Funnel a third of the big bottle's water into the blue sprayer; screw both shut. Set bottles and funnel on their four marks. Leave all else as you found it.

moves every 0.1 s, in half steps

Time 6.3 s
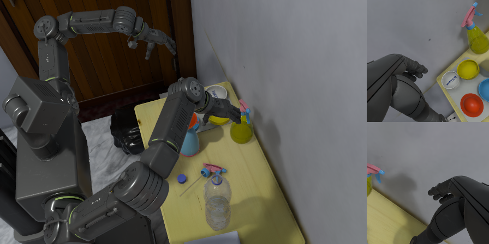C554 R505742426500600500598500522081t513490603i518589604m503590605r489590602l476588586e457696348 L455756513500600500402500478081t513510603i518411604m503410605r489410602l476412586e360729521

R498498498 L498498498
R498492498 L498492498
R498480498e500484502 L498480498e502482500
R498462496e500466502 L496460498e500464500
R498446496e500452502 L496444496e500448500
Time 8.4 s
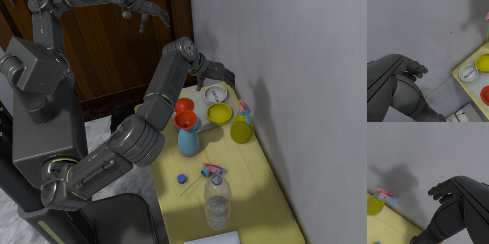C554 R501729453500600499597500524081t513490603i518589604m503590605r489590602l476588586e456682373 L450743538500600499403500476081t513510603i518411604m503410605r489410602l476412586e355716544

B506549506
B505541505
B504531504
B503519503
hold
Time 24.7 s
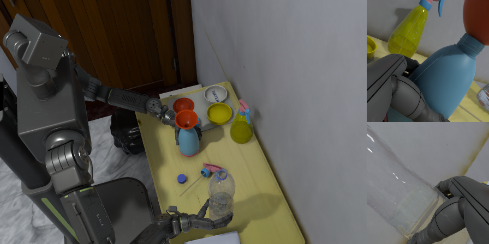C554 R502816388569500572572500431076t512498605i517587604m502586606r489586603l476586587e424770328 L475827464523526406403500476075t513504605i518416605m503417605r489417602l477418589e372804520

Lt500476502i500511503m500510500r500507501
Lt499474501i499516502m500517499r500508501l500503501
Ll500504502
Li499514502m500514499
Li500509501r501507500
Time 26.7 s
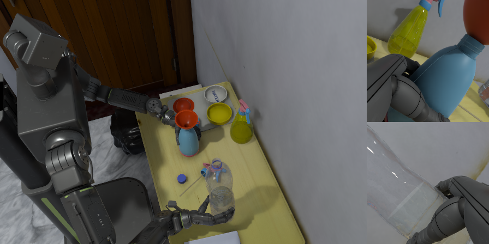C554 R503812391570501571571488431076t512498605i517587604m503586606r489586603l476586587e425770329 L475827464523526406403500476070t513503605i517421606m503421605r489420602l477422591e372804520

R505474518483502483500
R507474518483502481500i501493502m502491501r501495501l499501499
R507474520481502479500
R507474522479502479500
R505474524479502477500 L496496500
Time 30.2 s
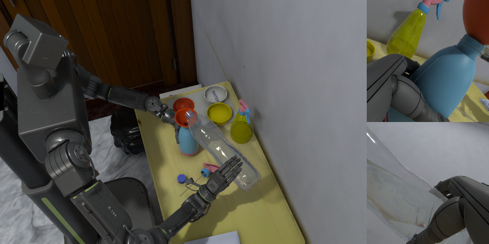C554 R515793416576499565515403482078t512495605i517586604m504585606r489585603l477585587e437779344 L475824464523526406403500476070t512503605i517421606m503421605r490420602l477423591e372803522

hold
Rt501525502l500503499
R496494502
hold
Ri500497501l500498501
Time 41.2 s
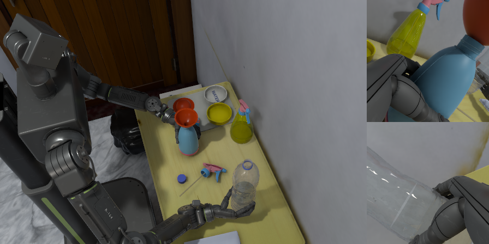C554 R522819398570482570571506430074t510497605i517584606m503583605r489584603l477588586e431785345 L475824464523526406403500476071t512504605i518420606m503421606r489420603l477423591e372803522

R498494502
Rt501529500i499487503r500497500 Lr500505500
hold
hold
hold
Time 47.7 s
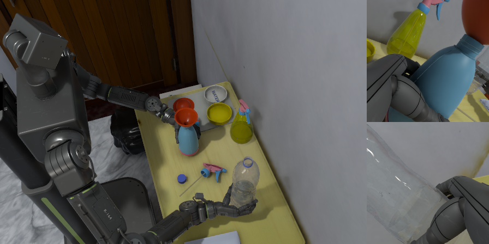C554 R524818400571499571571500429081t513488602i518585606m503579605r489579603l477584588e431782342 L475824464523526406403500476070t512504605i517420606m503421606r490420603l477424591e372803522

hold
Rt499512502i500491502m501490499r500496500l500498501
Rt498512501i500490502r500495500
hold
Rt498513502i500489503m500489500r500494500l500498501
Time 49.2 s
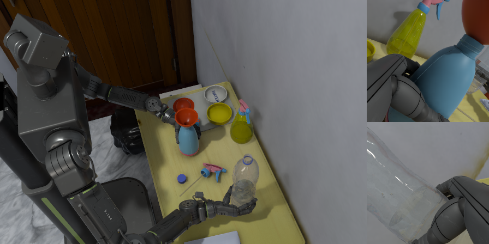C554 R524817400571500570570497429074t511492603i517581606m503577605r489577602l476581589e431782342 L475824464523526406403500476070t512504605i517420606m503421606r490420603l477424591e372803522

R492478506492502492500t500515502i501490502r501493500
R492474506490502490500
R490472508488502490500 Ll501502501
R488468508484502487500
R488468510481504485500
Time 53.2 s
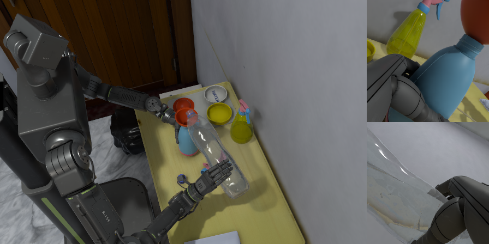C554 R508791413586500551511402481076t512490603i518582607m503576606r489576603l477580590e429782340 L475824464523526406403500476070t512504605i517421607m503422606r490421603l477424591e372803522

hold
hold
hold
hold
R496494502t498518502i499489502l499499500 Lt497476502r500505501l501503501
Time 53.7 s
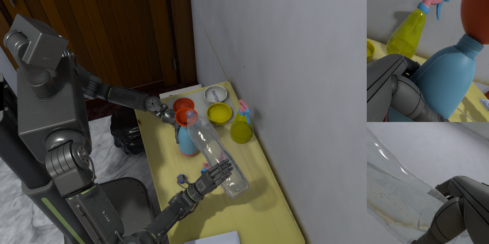C554 R508791413586500551511402481076t512490603i518582606m503576607r489576603l477580590e429782340 L475824464523526406403500476070t512504605i517421607m503422606r490421603l477424591e372803522

hold
hold
hold
Lm501511499r500504500l501502501
R496494500498500500500
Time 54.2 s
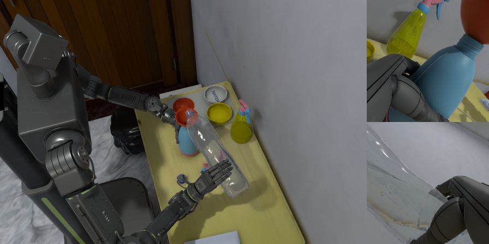C554 R508791413586500551511402481076t514490603i517582606m503576607r489576603l476579590e429782340 L475824464523526406403500476071t512504605i517421607m503421606r489420603l477424591e372803522

R496492500
R496490500
R496488498498500498500
R496488498496500498500
R496486498494500498500
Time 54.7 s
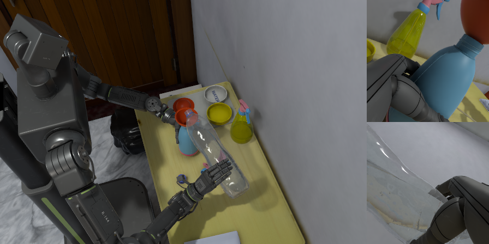C554 R507790412586500551510402483076t514490603i517582606m503576607r489576603l476579590e429781339 L475824464523526406403500476071t512504605i517420607m504421606r489420603l477424591e372803522

R496486500
R496484498496498496500 Lt498476502l500503501
R496484498496498496500
R496486498
R496488500498500498500
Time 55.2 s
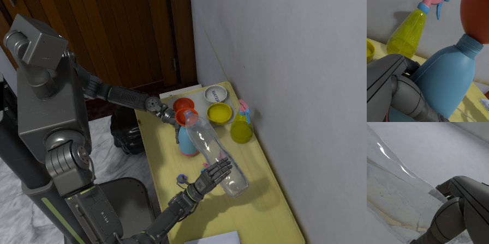C554 R507788412585500552508401486076t514490603i517582606m503576607r489576603l476579590e429780338 L475824464523526406403500476071t512504605i517420607m504421606r489420603l476424591e372803522

hold
hold
R496494500498500500500
hold
Rt496518502i501488502m501492499l501500500
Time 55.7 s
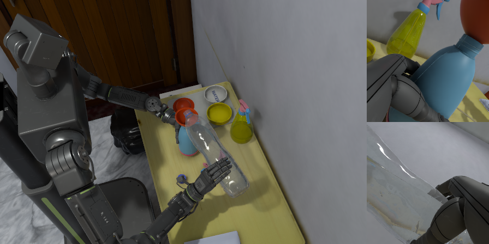C554 R507787412586500552508401487076t513490603i517582606m503576607r489576603l476579590e429779337 L475824464523526406403500476071t512504605i517420607m504421606r489420603l476424591e372803522

hold
hold
hold
hold
Ri500490501l499500500
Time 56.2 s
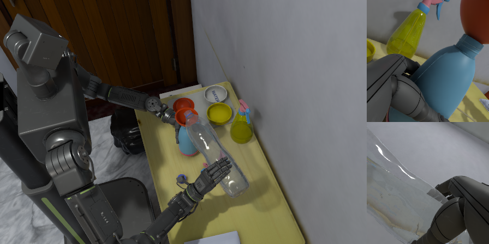C554 R507787412586500552508401487076t512490603i518581607m504576606r489577603l477580590e429779337 L475824464523526406403500476071t512504605i517420607m504421606r489420603l476424591e372803522

hold
hold
Rt499518502i500493501m500491499
hold
R498494502
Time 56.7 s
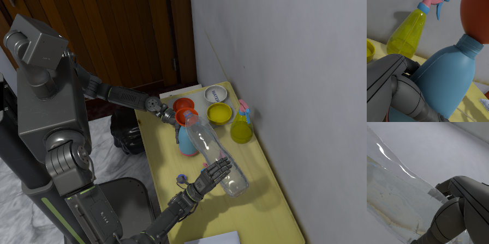C554 R507787412586500552508401487075t513490603i518580607m503577606r489577603l477580590e429779337 L475824464523526406403500476071t512504605i517420607m504421606r489420603l476424591e372803522

hold
hold
hold
R498492500498502498500 Lt499476502i500505501l501502501
hold
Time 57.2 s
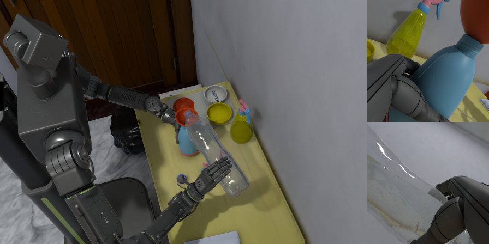C554 R507787412586500551507401488075t513490603i518580607m503577606r489577603l477580590e429779337 L475824464523526406403500476071t513504605i517420606m503421606r489420603l477424591e372803522

R498492500
R498492502498500498500
R498490502
R498490502496502498500
R498490500496502498500
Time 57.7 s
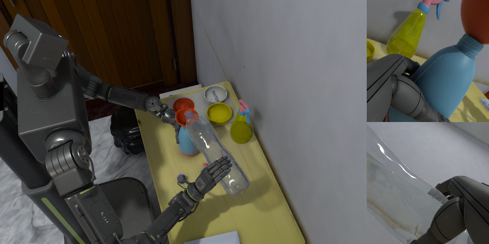C554 R507786412586500551506401490075t513490603i518580607m503577606r489577603l477580590e429779337 L475824464523526406403500476071t513504605i517420606m503421606r489420603l477424591e372803522

R498490500
R498490500498500498500
R498490502498500498500
R496490502
R496490502498500498500t500526503i499490502m500491498r500499499l500498501
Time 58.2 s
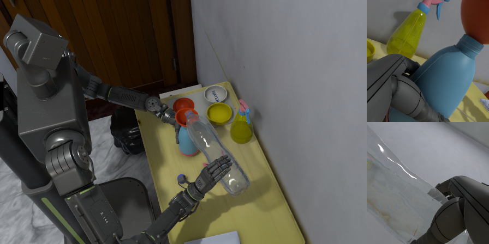C554 R507785412586500550504400492075t513490603i518580607m503577606r489577603l477580590e429778336 L475824464523526406403500476071t513504605i517420606m503421606r489420603l477424591e372803522

R496490500
R498490500498500500500
R498490500498500500500t501532504i500482500m500486498r500497500
hold
R496492502
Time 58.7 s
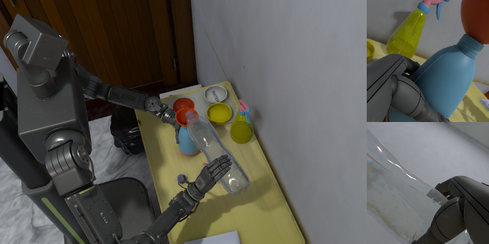C554 R507784411586500550504400494075t512488602i518576606m503576606r489577602l477580590e429777336 L475824464523526406403500476071t513504605i517420606m503421606r489420603l477424591e372803522

R496492502500500498500
hold
R498492500
hold
hold
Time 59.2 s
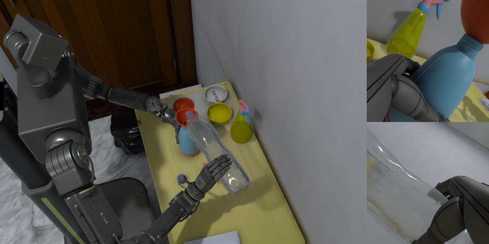C554 R507783411586499550503400494075t512488603i518576606m503576606r489577602l477580590e429777336 L475824464523526406403500476071t513504605i517420606m503421606r489420603l477424591e372803522

hold
hold
hold
hold
hold
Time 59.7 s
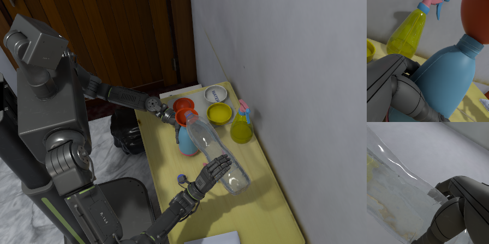C554 R507783411586499550503400494075t512488603i518576606m503576606r489577602l477580590e429777336 L475824464523526406403500476071t513504605i517420606m503421606r489420603l477424591e372803522

hold
hold
hold
hold
hold
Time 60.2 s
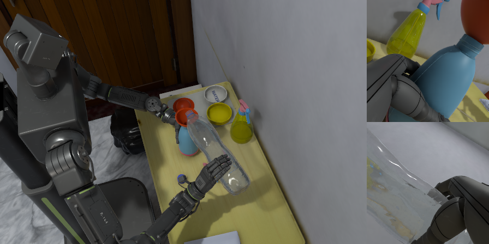C554 R507783411586499550503400494075t512488603i518576606m503576606r489577602l477580590e429777336 L475824464523526406403500476071t513504605i517420606m503421606r489420603l477424591e372803522

Lm499512499r501505500
hold
hold
R498494502
R498492502500500500500
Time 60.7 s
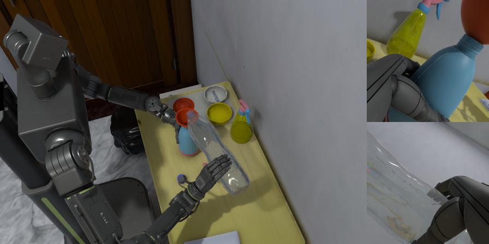C554 R508783412586499550503400494075t512488603i518576606m503576606r489577602l477580590e429777336 L475824464523526406403500476071t513504605i517420606m502421606r489420603l477424591e372803522

hold
R498492500
hold
hold
hold
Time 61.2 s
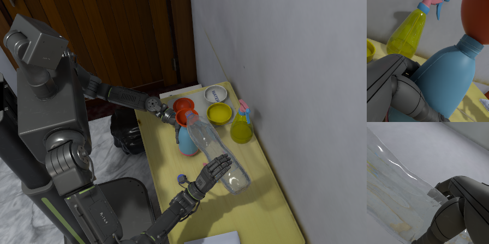C554 R508783411586499550502400495075t512488603i518576606m503576606r489577602l477580590e429777335 L475824464523526406403500476071t513504605i517420606m502421606r489420603l477424591e372803522

hold
hold
hold
Lt497476501m501512499
hold
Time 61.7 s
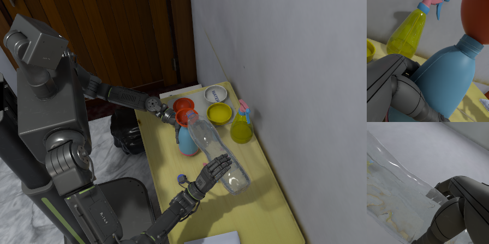C554 R508783411586499550502400495075t511488603i518576606m503576606r489577602l477580590e429776335 L475824464523526406403500476071t513503605i517419606m503421606r489420603l477424591e372803522

hold
hold
Lt501472501i500512501m501510498r500501500l500499500
R498494502500500500500
R498494500 Ll500501500
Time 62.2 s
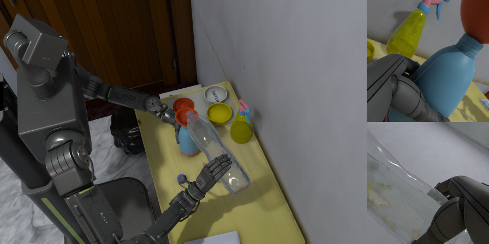C554 R508783411586500550502400495075t511488603i518576606m503576606r489577602l477580590e429776335 L475824464523526406403500476070t513503605i517420606m503420605r489419603l477422591e372803522

R498492500
R496492498
R496492498500500500500
Lt498472500l500499500
hold
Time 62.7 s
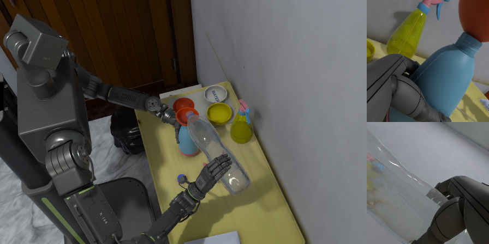C554 R508782411586500550502400496075t511488603i518576606m503576606r489577602l477580590e429776335 L475824464523526406403500476069t514502605i517420606m503421605r489419603l477423591e372803522

hold
Lt498473501l501502501
hold
hold
Ll500501500
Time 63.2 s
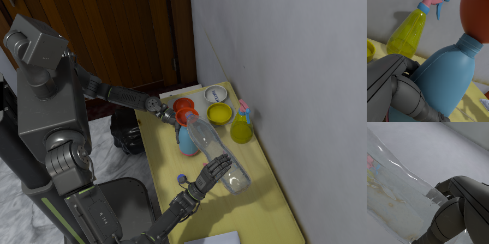C554 R508782411586500550502400496075t511488602i518576606m503576606r489577602l477580590e429776335 L475824464523526406403500476070t513502605i517420606m503420605r489419603l477423591e372803522

hold
hold
hold
hold
hold
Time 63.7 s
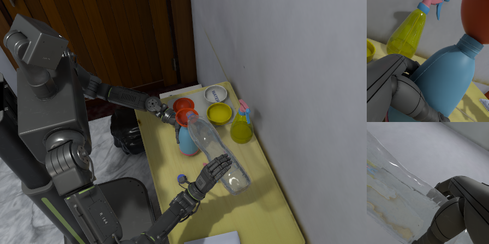C554 R508782411586500550502400496075t511488602i518576606m503576606r489577602l477580590e429776335 L475824464523526406403500476070t513502605i517420606m503420605r489419603l477422590e372803522

R496492502
R494490502
R492490500
R492490500500500500500
hold
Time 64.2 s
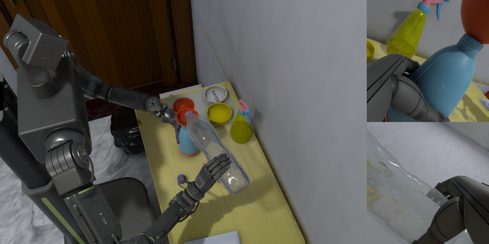C554 R507781411586500550502400497075t511488602i518576606m503576606r489577602l477580590e429775334 L475824464523526406403500476070t513502605i517420606m503420605r489419603l477422590e372803522

hold
hold
hold
hold
R496494500
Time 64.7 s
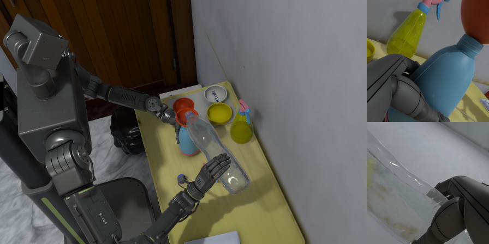C554 R507781411586500551501400497075t511488602i518576606m503576606r489577602l477580590e429775334 L475824464523526406403500476070t513502605i517420606m503420605r489419603l477422590e372803522

Lt501472500l500501501
hold
hold
hold
hold
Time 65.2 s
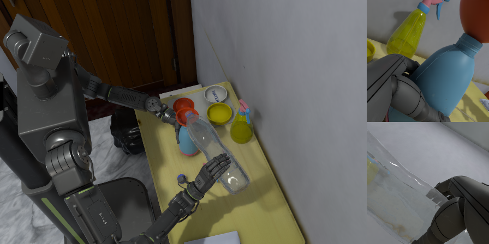C554 R507781411586500550501400497075t511488602i518576606m503576606r489577602l477580590e429775334 L475824464523526406403500476069t514502605i517420606m503420605r489419603l477422591e372803522

hold
R496494500
R498492500
R498490500500500500500
hold
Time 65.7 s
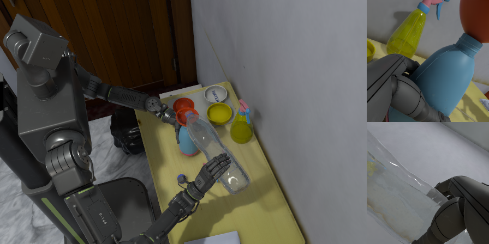C554 R507780411586500550501400497075t511488602i518576606m503576606r489577602l477580590e429775334 L475824464523526406403500476069t514501605i517420606m503420605r489419603l477422591e372803522

hold
hold
hold
hold
hold
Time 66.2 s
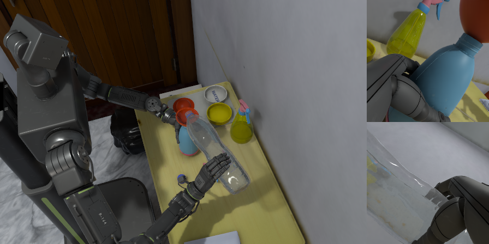C554 R507780411586500551501400498075t511488602i518576606m503576606r489577602l477580590e429774333 L475824464523526406403500476069t514502605i517420606m503420605r489419603l477422591e372803522

hold
hold
hold
hold
hold
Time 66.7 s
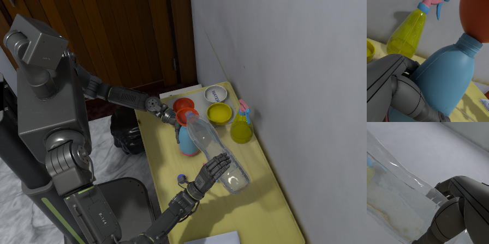C554 R507780411586500551501400498075t511488602i518576606m503576606r489577602l477580590e429774333 L475824464523526406403500476069t514502605i517420606m503420605r489419603l477422591e372803522

hold
R498494502
R498494504
hold
hold
